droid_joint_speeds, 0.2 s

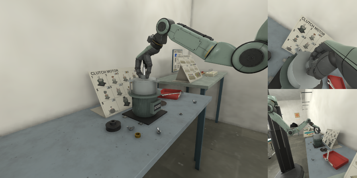R joints -76 24 98 -5 -85 8, 234 617 241, 0 1 -100, 39 92 1, 28, tips 20 32 149, 30 78 150, 9 80 149, -13 52 67. Torso joints 705. Base. Camera -434 366 337, 88 42 -24, 42 -91 -4

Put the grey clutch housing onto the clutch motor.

[-0.16, 0.03, -0.06, -0.49, -0.11, 0.73, 0.89, 0.000, 0.000, 0.000, 0.000, 0.000, 0.000, 0.000, 0.000, 0.000, 0.000, 0.000, 0.000, 0.000, 0.000, 0.000, 0.00]
